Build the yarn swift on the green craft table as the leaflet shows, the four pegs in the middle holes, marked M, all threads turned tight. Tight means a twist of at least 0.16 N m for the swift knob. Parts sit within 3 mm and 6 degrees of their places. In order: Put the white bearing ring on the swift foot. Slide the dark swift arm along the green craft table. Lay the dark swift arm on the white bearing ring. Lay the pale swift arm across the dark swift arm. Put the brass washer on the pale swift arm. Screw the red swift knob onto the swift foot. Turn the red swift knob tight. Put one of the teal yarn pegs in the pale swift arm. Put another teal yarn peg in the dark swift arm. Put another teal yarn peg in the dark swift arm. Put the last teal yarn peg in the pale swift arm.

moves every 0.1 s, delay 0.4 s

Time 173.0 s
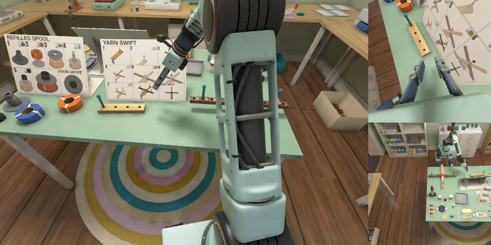C547 R471606413448584514526500597034e519517322

R441505499500506500500
R440504499500506501500
R441505499501506501500
R443505499501506500500
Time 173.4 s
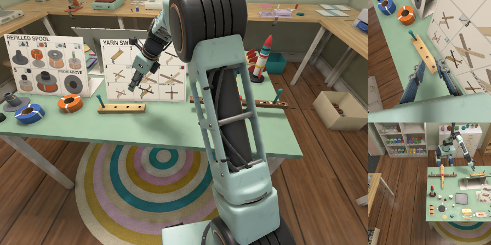C547 R445607413449584519535500594034e507520321

R454507499501505500500
R466509499501504501500
R482508500
R492505500500501501500
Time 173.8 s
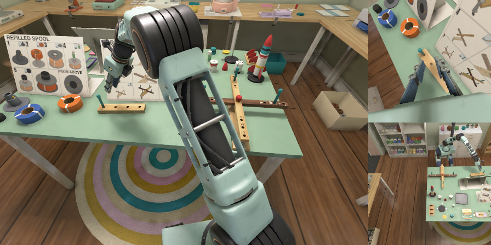C547 R419609412451584523543500590034e492527322

hold
hold
R501500500
hold
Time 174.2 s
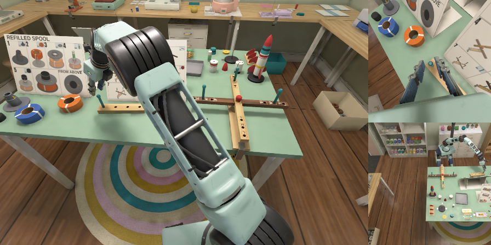C547 R404612412452584526548500588034e483534322

hold
hold
R500505500
R501512500
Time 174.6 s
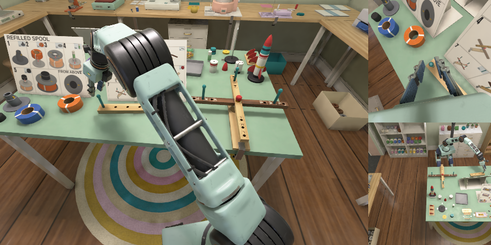C547 R403613412452584526548500588034e482535322

R501523501
R501530501
R500533500
R500529500
R500521500
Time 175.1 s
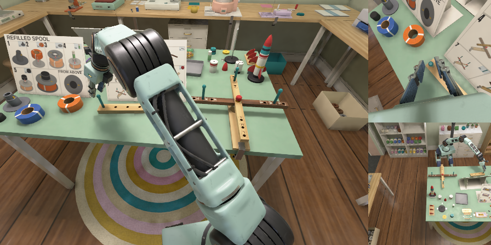C547 R403616412452584526548500588034e482535322

R501513500
R501505500
hold
hold
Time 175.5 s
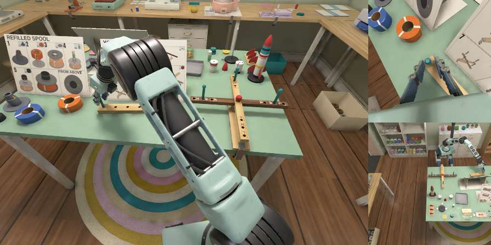C547 R404628412452584526548500588034e481539325

R500500500500500499466
hold
hold
R500500500
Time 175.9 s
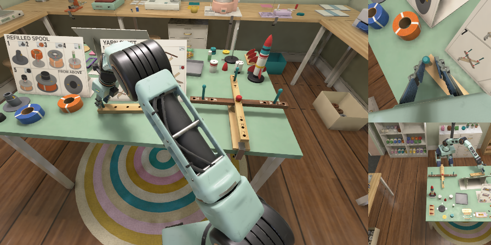C547 R404632412452584526548500588034e481540326

hold
hold
hold
hold
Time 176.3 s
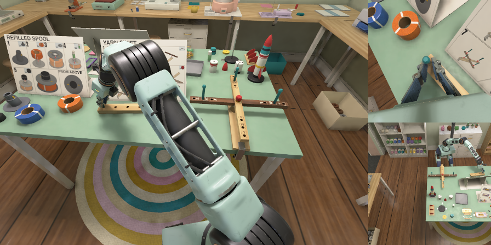C547 R404632412453584526548500588011e481541326

R500495500
R500489500
R500478500501500501500
R502470499
R512467496500501500500
R523472493499502500500
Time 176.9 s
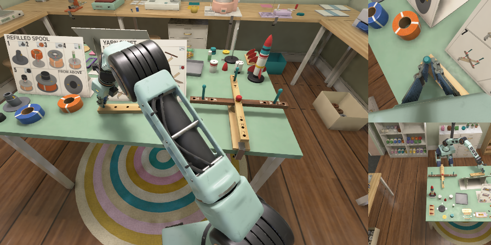C547 R404631412453584526548500588011e481540326

R538482489500503500500
R550492487500503500500
R557496484499504500500
R557498484499504499500
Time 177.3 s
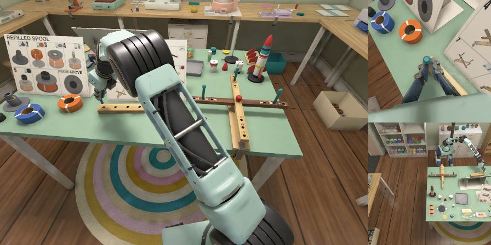C547 R406620412452583527549499587011e483534322

R558498484499504499500
R559498484499504499500
R559498484499504499500
R558498484499504499500
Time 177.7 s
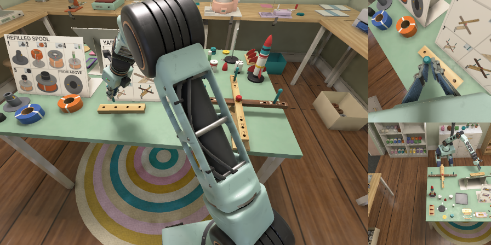C547 R425615406453583530553500585011e495520315

R558498484499504499500
R558498484499505500500
R558499484499505500500
R558499484499504499500
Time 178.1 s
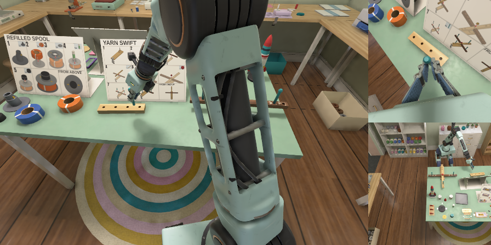C547 R450614399455583533559499581011e509510307

R557499485499504499500
R559498485500504499500
R559498485500504500500
R559498484499504500500
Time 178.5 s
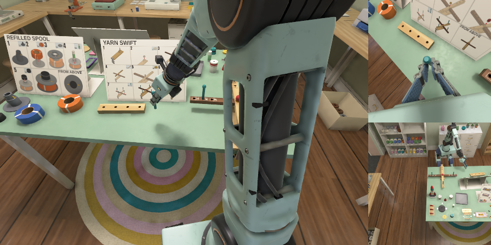C547 R476613391457583536564500577011e520503297

R558498485499504500500
R559499485499505499500
R558499485499505499500
R559499484500504499500
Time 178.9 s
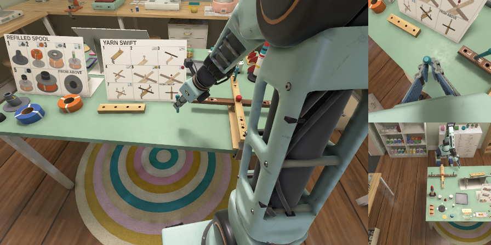C547 R501612384460583539569500572011e528500288

R559498484500504499500
R558498484499505500500
R558499485499505500500
R554501486499504499500
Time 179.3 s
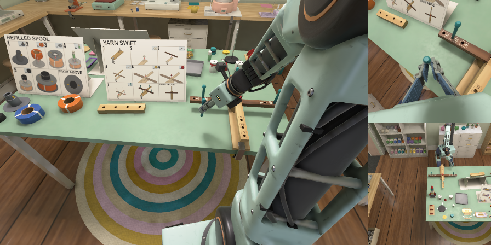C547 R525611376462583541574500568011e532499282

R543506489500503499500
R529511493
R515511497
R505508499
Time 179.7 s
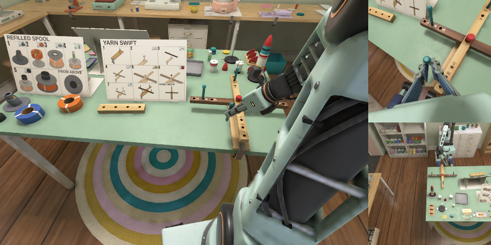C547 R550611369465583543578500563011e536499282

R500504500
R499502500
hold
hold
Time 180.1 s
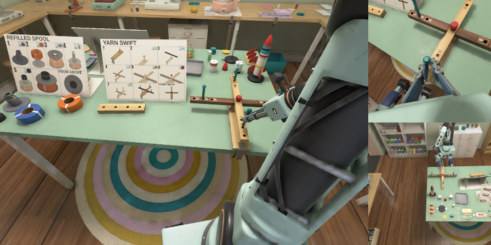C547 R564614365466583544580500561011e539500287

hold
R500501501
R500502501
R500504501
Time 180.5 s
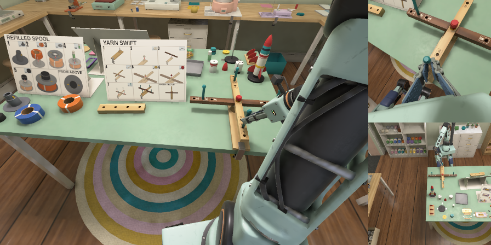C547 R564615365467583544580500561011e539500287

R500505501500501500500
R500505501
R500505500
R500506500
R500506500
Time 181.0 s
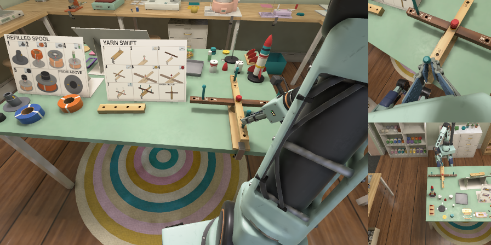C547 R564616366467583544580500561011e540501288

R500506500
R500506500
R500506500
R500505500
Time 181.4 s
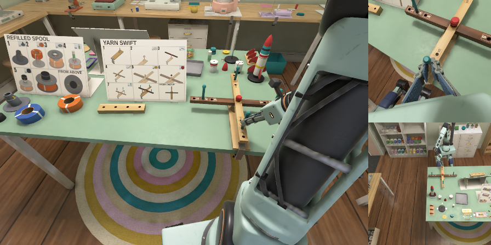C547 R563619366467583544580500560011e540501290

R500503500
hold
hold
hold
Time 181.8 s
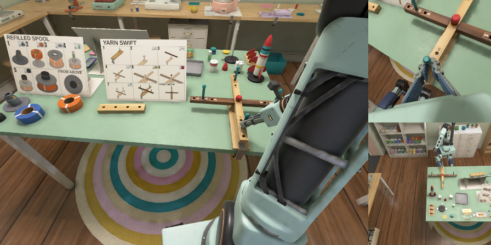C547 R564621366467584544580500560011e541502291

hold
R500500500500500500523
hold
hold
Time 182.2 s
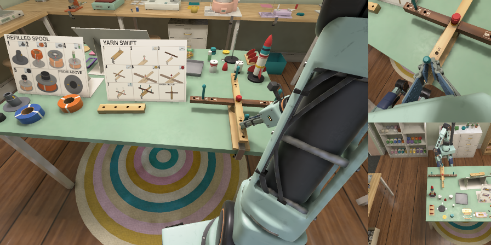C547 R564622366467584544580500560011e541502292

hold
hold
hold
R500497499
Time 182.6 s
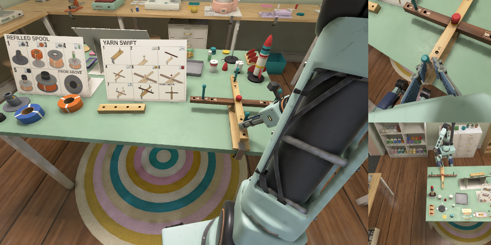C547 R564622366467584544580500560030e541502292

R501491498
R503481497500500500536
R504469496
R504460496
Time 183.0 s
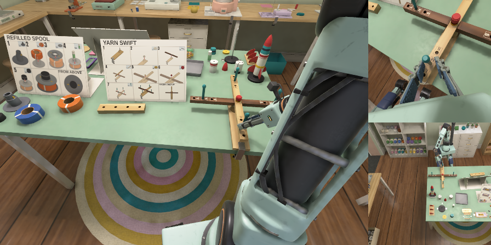C547 R564622366467584544580500560034e541502292

R502455497
R501456498
R500461499
R500470500
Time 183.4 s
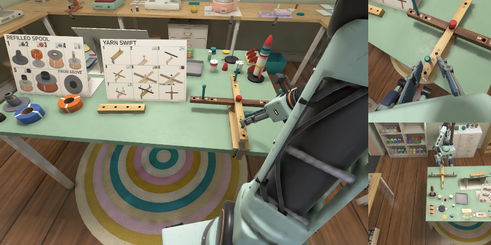C547 R565611364467583544580500560053e539500286

R500480501
R500489501
hold
hold
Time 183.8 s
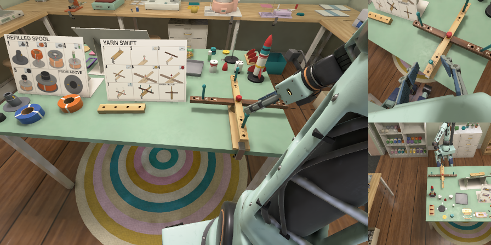C547 R565593363468584544580499560070e536498274

hold
hold
hold
hold
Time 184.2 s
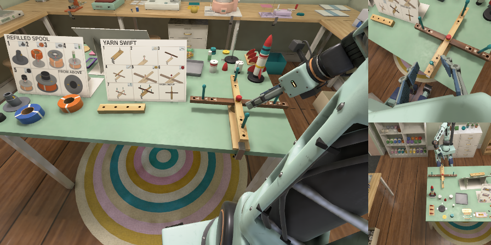C547 R565589364467584544580500560070e535498272

hold
hold
hold
hold
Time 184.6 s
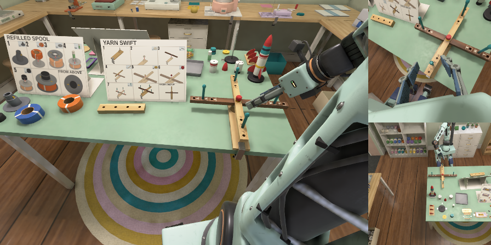C547 R565589364467583544580500560070e535498272

hold
hold
hold
hold
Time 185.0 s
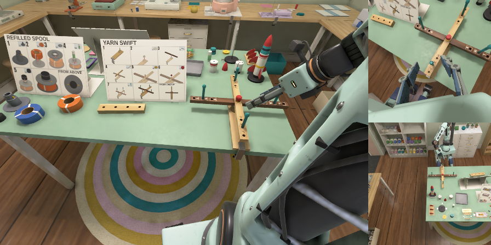C547 R565590364467583544580500560070e535498272

done
